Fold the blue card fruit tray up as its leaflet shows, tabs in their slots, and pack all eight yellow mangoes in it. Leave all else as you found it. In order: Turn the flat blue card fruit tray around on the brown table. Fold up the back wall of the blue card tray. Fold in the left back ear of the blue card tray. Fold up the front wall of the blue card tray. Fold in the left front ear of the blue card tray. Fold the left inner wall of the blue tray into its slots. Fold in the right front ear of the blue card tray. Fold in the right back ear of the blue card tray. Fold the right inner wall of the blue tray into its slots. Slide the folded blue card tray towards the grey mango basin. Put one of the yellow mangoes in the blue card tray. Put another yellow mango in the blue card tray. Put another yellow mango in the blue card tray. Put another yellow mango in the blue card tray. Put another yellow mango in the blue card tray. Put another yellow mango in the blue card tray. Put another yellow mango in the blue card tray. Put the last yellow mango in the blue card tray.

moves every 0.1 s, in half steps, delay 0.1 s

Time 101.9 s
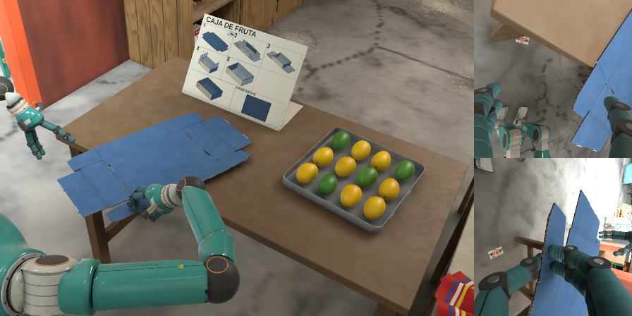C541 R445757492430564531442423526000t500486643i512502644m488502644e502711400 L369755555556582488580443484126t500575646i512426647m488426647e274704521

R547500507501464498500
R542500507498468499500e492506550
R539500510499470497500
R536500511499472497500
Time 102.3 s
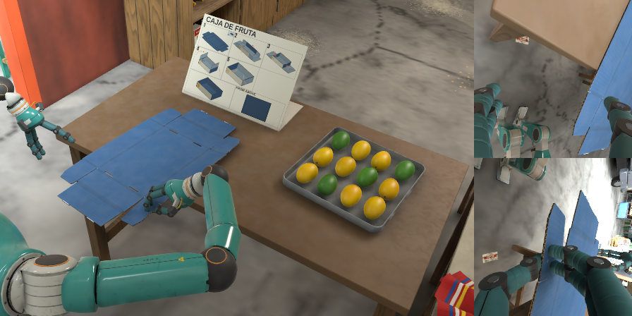C541 R455757493424564513437423510000t500486643i512502644m488502644e501715409 L369755555556582488580443484126t500575646i512426647m488426647e274704521

R527500508499480497500
R512502502499490497500
hold
hold
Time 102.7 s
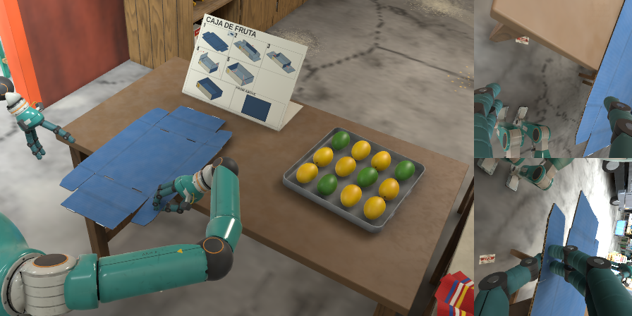C541 R460757494423564504436423502000t500486643i512502644m488502644e499716417 L369755555556582488580443484126t500575646i512426647m488426647e274704521

Ri500482489m500481489
Rt500513494i500491495m500491495
R500502500t500499500i500501500m500500501
R502502501t500498500i500502500m500502500
R502502501t500498500i500503500m500503500
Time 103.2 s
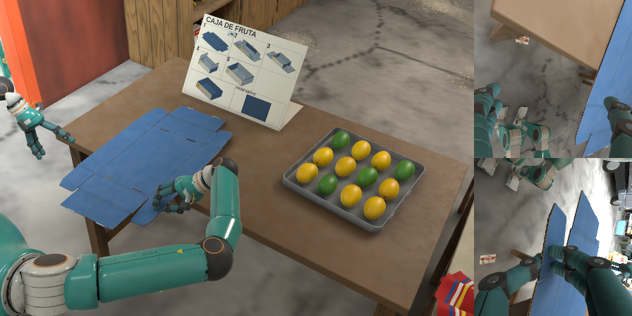C541 R460757494423564504436423503001t500485644i512502644m488503644e499716417 L369755555556582488580443484126t500575646i512426647m488426647e274704521

R500502500t500498499i500504500m500504500
R506502500499500497500t500492500i500516501m500516501
R535498498499504491500t500480501i500530502m500526502
R561490497497508484500t500468500i500532502m500530502
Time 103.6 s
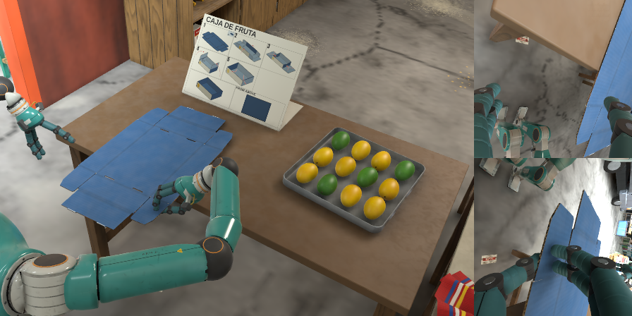C541 R460758494424565504435424503011t500480644i512507644m488508645e499716418 L369755555556582488580443484126t500575646i512426647m488426647e274704521

R555470497495514474500t500459497i500531501m500531501
R533450497494518466500t500472498i500522500m500524500
R510436502494520459500t500493500i500514500
R493436512491522456500t500507502e496434505
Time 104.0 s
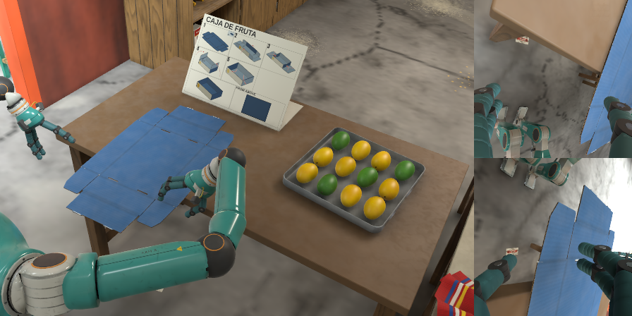C541 R471752494438578508423437512085t500441643i512543647m488542647e500709415 L369755555556582488580443484126t500575646i512426647m488426647e274704521

R472462545491522456500t500510502m500503500e483446545
R458490578491522456500
R449508598491522456500
R446516606491522456500 L500506500
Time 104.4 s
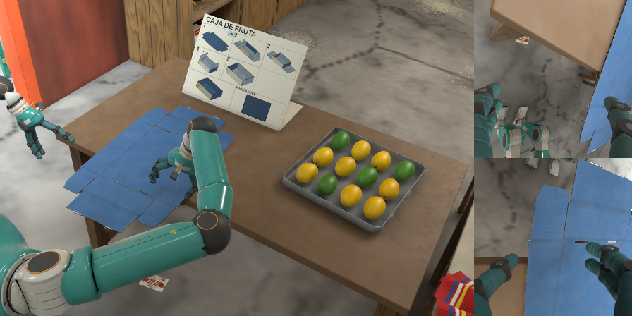C541 R467744503468594510410466529085t500448645i512550647m488549646e496698424 L369755555556582488580443483126t500575646i512426647m488426647e274704521

R443516607493522457500 L500526494
R445520603493522457500e397482622 L502550488500498500500
R457538582494518466500e406496597 L504560484500496500500
R470554557496512475500e429510563 L502560484500496500500
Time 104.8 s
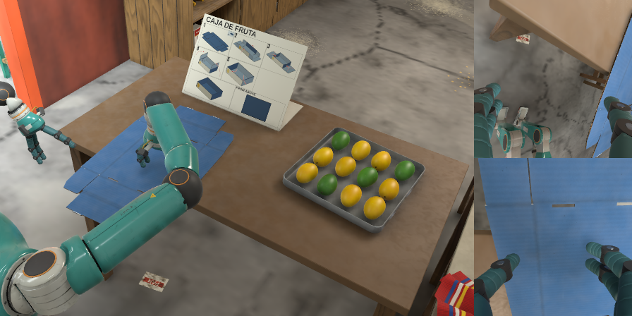C541 R456747526501600507411498545084t500449645i512550647m488550647e478694451 L370761554556582489581443484126t500575646i512426647m488426647e274705521

R487554529e465522532 L502558484500496500500
R497540509501502496500 L504554484
R500522500 L503534491
L501512498
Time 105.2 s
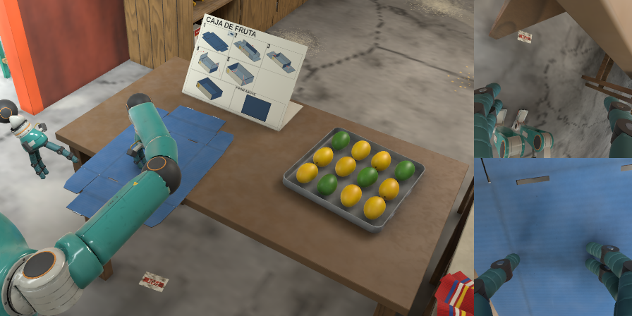C541 R452757534513599505414509550084t500449645i512549646m488550647e468697460 L370774550556582490581443486126t500575646i512426647m488426647e273709521

hold
hold
R503520499i500502501 L523500483500496500500
R503526499 L549498467500494500500
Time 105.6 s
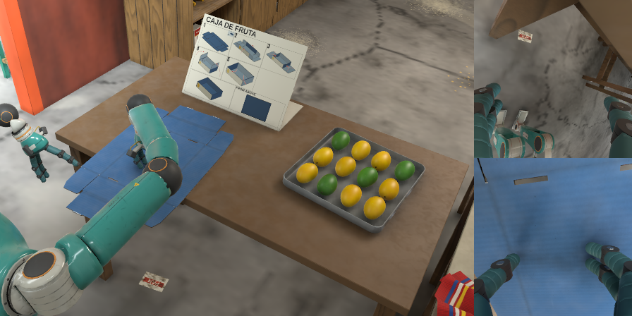C541 R452757534512599506414508550084t500449645i512549646m488550647e468698459 L370775550556582490581443486126t500575646i512426647m488426647e273710521

L556492463500494500500
Ri500504502 L550482469
L532460482502500507500
L519438494503504516500e528478517
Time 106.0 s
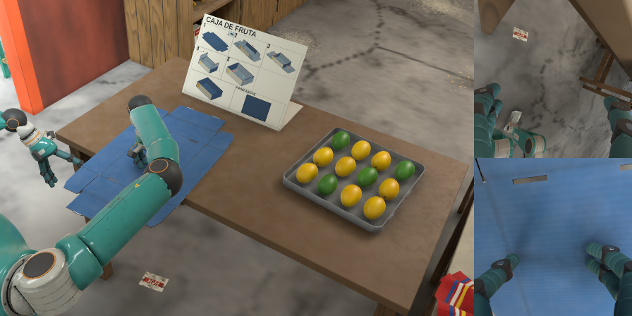C541 R452757534511599507414506550084t500448645i512548645m488550647e469698459 L381773543556582492582443489126t500575646i512426647m488426647e278713524

Ri500506502 L522426499504514525500t500504498e550480525
Ri500508502 L529422502505522532500t500508497
L540426502508524535500t500510496
Ri500510502 L546438496510524536500t500511495
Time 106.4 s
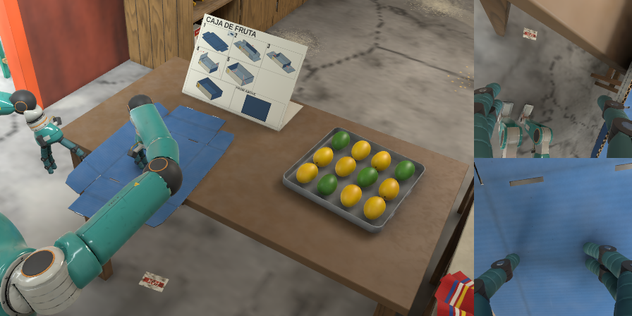C541 R452757534511599507414506550082t500448645i512546646m488550647e469697459 L384759542541591491589458481125t500568648i512426647m488426647e287709529

Ri500511502 L558446487510522536500t500511495
Ri500512501 L565458481512518536500t500510495
Ri500513501 L570478473513510535500t500511495
L569494468512504530500
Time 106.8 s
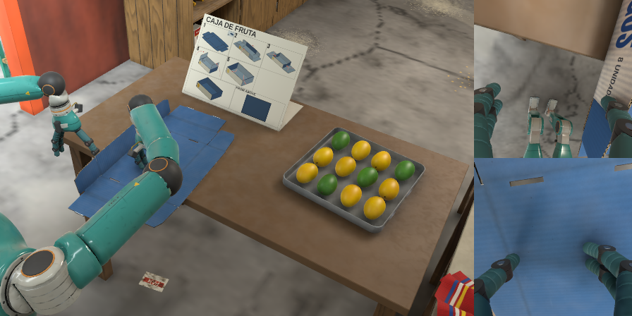C541 R452757534511599507414506550082t500448645i512546647m488550647e469697459 L393748540514599494592485464126t500572646i512426647m488426647e312706536

Ri500514500 L547504477506502517500t500511495
Ri500515500 L515504493
L467504515494500487500t500509496
R496526499i500515500 L428504527488500474500
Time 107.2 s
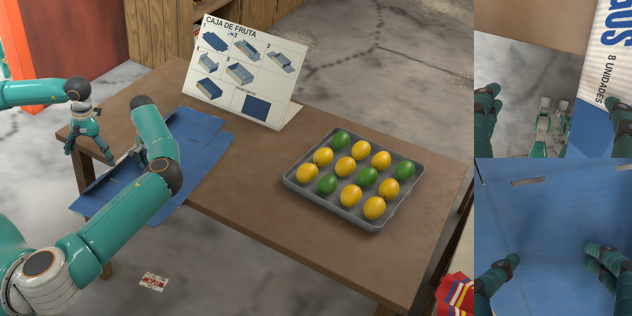C541 R453757534511599507414506550083t500448645i512547647m488550647e469697459 L402747536500600500593500463126t500577644i512426647m488426647e328704536

L416518509488498474500t500503499
Ri500515500 L423530478492500482500t500500501e385502483
Ri500516499 L433534450495502492500t500498502
Ri500517499 L446530437t500495503
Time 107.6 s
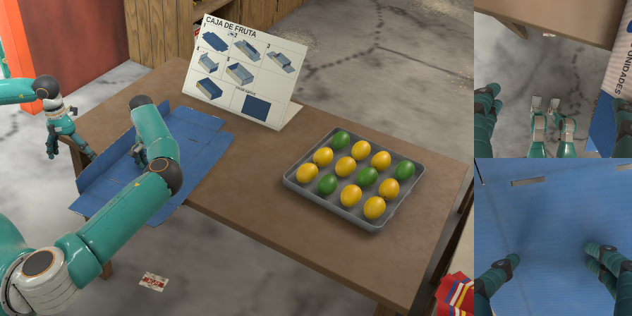C541 R453757534511599507414506550083t500448645i512547647m488550647e469697459 L386750536518598493591481464126t500583642i512426647m488426647e302706534

Ri500517499 L483512438499502502500t500493503
Ri500517499 L521490448501502509500
Ri500518499 L557472468505500515500
L576466486508500520500t500499500
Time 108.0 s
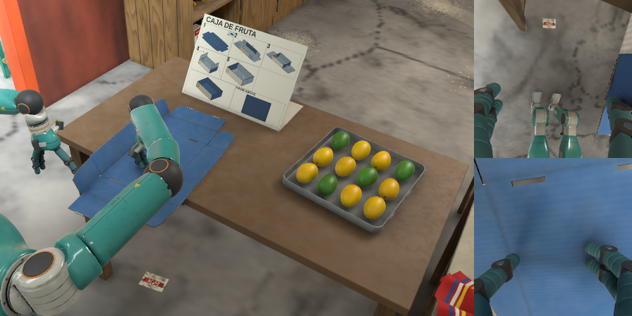C541 R453757534511599507414506550083t500448645i512548647m488550647e469698459 L382753523516598493591482463126t500576645i512426647m488426647e298706533

Ri500519499 L582466509508500520500
L581470530506500517500
L565480554505500510500
Ri500520498 L550490572502500505500e553486494
